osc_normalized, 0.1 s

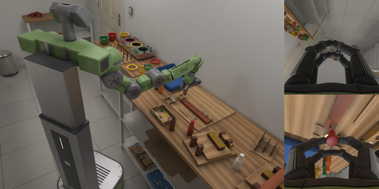R 564 -496 116, 0 18 -98, -100 5 1, 22, tips 18 -18 130, 18 20 130, -18 5 129, -18 -5 129. L 359 549 262, 61 35 -71, -74 57 -35, 0, tips 18 8 146, 18 -5 146, -18 -6 145, -18 7 145. Base. Camera -672 -759 961, 72 35 -59, 46 -89 4

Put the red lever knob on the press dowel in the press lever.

[0.001, 0.001, -0.004, 0.000, 0.000, 0.000, 0.89, 0.000, 0.000, 0.000, 0.000, 0.000, 0.000, 0.000, 0.000, 0.000, 0.000, 0.000, 0.000, 0.000, 0.000, 0.000, 0.000, 0.000, 0.000, 1.00, 0.000, 0.000, 0.000, 0.000, 0.000, 0.000, 0.000, 0.000, 0.000, 0.000, 0.000, 0.000, 0.000, 0.000, 0.000]
